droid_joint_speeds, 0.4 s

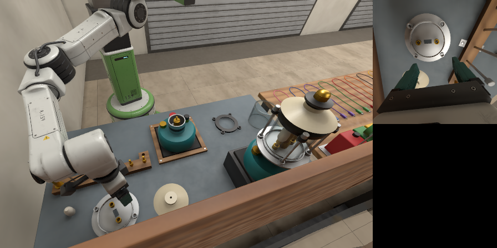R joints 67 80 -92 65 -98 85 77, 834 -302 97, -1 0 -100, -98 -19 1, 83. Torso joints 441. Base. Camera 1107 -257 637, -54 39 -75, 55 83 4

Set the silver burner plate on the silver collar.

[-0.19, -0.12, 0.01, -0.61, -0.01, -0.15, -0.12, 0.11, 0.000, 0.000, 0.000, 0.000]
